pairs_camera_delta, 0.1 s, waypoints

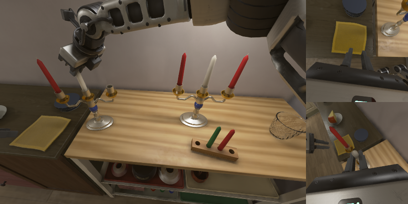R -253 -104 413, -64 34 69, 40 -62 68, 12. L -484 103 417, 15 24 96, 96 18 -20, 26. Base. Head -5 43. Camera 483, 0 -74 -68

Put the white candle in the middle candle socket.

R: position x=+0 y=+3 z=+3 rotation rx=-0.1 ry=-0.3 rz=-1.2 grip=-11 | L: position x=+0 y=-1 z=+2 rotation rx=-0.1 ry=+0.2 rz=+0.1 | base forward=+0 left=+0 turn_left=+0.0 | head pan=+0.4 tilt=+0.0
